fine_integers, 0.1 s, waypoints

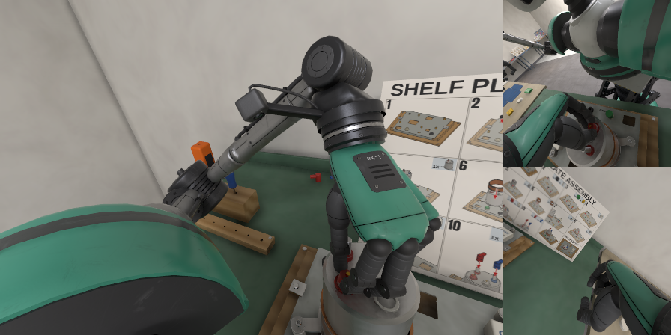R 427 -331 277, 1 0 -100, 94 34 1, 10, tips 18 29 107, 17 65 108, 6 44 74, -10 40 66, -22 39 59. L 282 159 208, -14 5 -99, 35 94 0, 7, tips 17 -34 125, 25 -56 126, 6 -55 125, -10 -43 56, -22 -42 51. Base. Head 57 24. Camera 147 78 441, 40 77 -50, 82 -54 -18
42729,-33142,27675,17988,25724,83,1037,1758,2903,10664,1746,6526,10826,628,4354,7405,-1002,4004,6585,-2173,3913,5912,28156,15929,20843,-5374,-29418,-405,707,1707,-3352,12487,2454,-5646,12612,586,-5473,12534,-1029,-4323,5604,-2209,-4187,5113,0,0,0,9966,4112

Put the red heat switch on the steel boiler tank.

42777,-33156,27647,17996,25767,62,1123,1773,2861,10661,1746,6460,10816,623,4386,7278,-1006,3980,6551,-2121,3969,5858,27974,15954,20784,-5623,-30658,1,0,1771,-4761,11985,2172,-4520,12173,590,-5310,12351,-1078,-4275,5563,-2138,-4096,5181,-12,-13,-3,9942,4125
